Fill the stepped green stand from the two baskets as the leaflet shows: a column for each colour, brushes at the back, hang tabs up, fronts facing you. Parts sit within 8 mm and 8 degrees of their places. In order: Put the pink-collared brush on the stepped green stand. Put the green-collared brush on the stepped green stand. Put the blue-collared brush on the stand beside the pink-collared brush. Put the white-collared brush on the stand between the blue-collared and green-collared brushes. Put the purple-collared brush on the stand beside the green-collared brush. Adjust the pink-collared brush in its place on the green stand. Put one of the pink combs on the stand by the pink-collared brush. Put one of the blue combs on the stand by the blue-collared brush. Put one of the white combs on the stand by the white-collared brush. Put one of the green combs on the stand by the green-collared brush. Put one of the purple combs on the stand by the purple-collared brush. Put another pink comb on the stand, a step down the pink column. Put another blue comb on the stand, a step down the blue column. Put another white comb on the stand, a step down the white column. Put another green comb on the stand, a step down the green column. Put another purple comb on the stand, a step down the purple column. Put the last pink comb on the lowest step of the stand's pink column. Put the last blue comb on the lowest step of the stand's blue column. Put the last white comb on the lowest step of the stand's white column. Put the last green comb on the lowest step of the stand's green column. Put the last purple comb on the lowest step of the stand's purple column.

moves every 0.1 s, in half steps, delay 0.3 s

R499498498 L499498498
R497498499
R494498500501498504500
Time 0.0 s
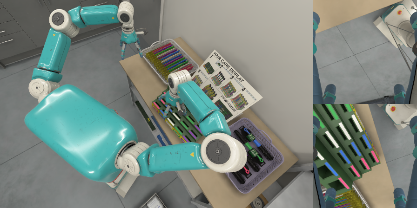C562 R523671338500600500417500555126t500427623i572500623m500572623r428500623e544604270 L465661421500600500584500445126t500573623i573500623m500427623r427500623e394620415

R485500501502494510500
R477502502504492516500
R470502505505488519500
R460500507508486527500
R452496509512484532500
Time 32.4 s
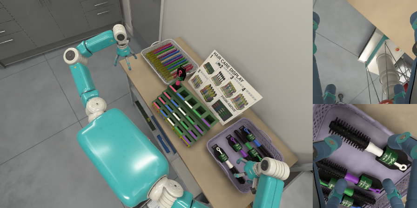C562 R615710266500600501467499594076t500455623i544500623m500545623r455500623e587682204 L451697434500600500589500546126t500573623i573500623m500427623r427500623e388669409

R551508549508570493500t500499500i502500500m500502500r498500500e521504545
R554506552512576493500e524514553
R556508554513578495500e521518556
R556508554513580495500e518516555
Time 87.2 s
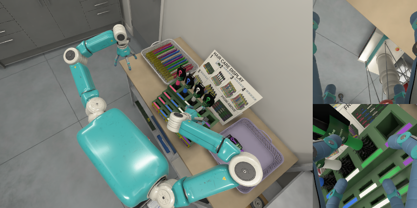C562 R559687334563563544446577467076t500455623i545500623m500545623r456500623e576638264 L451698434500600500589500546126t500573623i573500623m500427623r427500623e388669409

R550502451518566553500
R559514463521572545500
R562520472523574538500
R564524478522576535500
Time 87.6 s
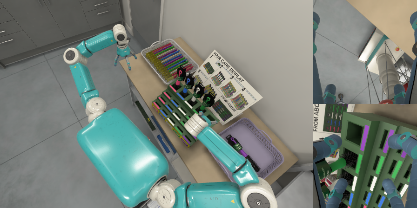C562 R566685319544584532411544506076t500455623i545500623m500545623r456500623e583642244 L451697434500600500589500546126t500573623i573500623m500427623r427500623e388669409

R566526482520578531500
R568526483519578529500e506520470
R568526481519578529500e504518471
R568526481519580527500e504518477
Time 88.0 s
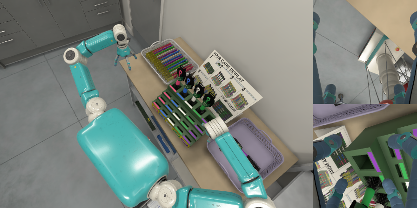C562 R580691313534591524421513561076t500455623i545500623m500545623r456500623e586649233 L451698434500600500589500546126t500573623i573500623m500427623r427500623e388669409

R566526482516582526500
R566526482514582525500
R566524482514582525500
R568526481511582524500
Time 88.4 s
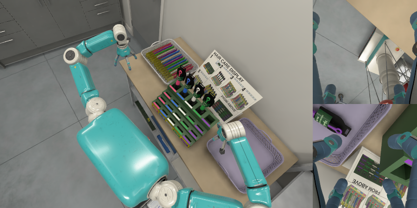C562 R595697309527594519469489595076t500455623i545500623m500545623r456500623e587653227 L451697434500600500589500546126t500573623i573500623m500427623r427500623e388669409

R568526481510582522500
R566526482508584521500e505508507
R566526482505584519500e505506513
R566524482504584518500e509512518
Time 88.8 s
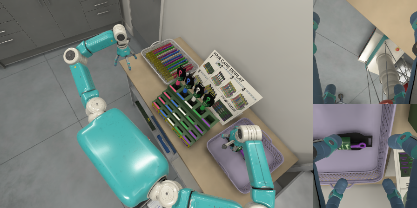C562 R610703305519597514532481593076t500455623i545500623m500545623r456500623e589657226 L451697434500600500589500546126t500573623i573500623m500427623r427500623e388669409

R568526481502584516500e510516522
R568526481502584516500e511514528
R566528482499584515500e510516533
R556530485498578511500e508514533
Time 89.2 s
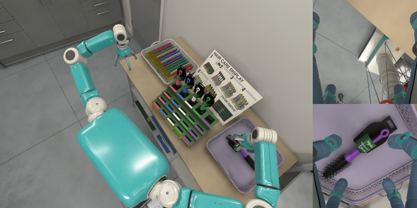C562 R624710301511599508583486554076t500455623i545500623m500545623r456500623e590659229 L451697434500600500589500546126t500573623i573500623m500427623r427500623e388669409

R544536488495570510500
R525534493495550508500
R507532497496532506500
R500518500499516503500
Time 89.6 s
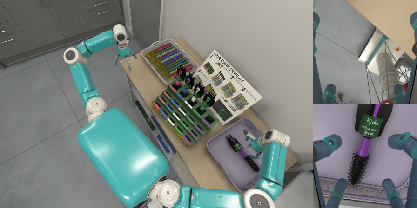C562 R637717297504600503600496497076t500455623i545500623m500545623r456500623e593663236 L451698434500600500589500546126t500573623i573500623m500427623r427500623e388669409

hold
hold
R505514492
R511532483499498498500
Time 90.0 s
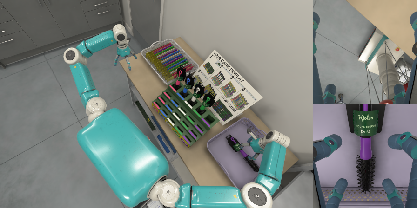C562 R639723297500600500597500476076t500455623i545500623m500545623r456500623e594666240 L451698434500600500589500546126t500573623i573500623m500427623r427500623e388669409

R513546482499496498500
R510550486
R504548492
R500542496t500504500i496500500m500496500r504500500
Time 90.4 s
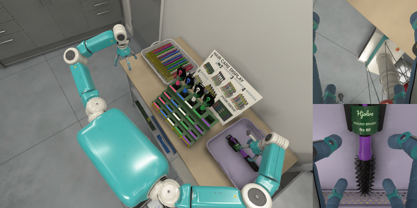C562 R641728295500600500597500477076t500455623i545500623m500545623r456500623e594668239 L451698434500600500589500546126t500573623i573500623m500427623r427500623e388669409

R499532498t500505500i495500500m500495500r505500500
R498522501t500505500m500495500r505500500
R498510501t500505500i495500500m500495500r505500500
Rt500505500i495500500m500495500r505500500
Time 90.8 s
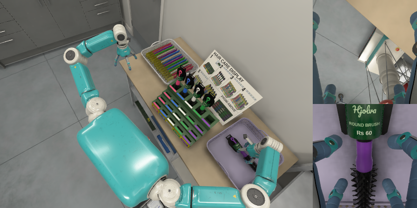C562 R642738293501600500597499478073t500457623i543500623m500543623r457500623e595672238 L451698434500600500589500546126t500573623i573500623m500427623r427500623e388669409

Rt500505500i495500500m500495500r505500500
R499498498t500505500i495500500m500495500r502500500
Rt500505500i495500500m500501500r499500500
Rt500505500i495500500m500501500
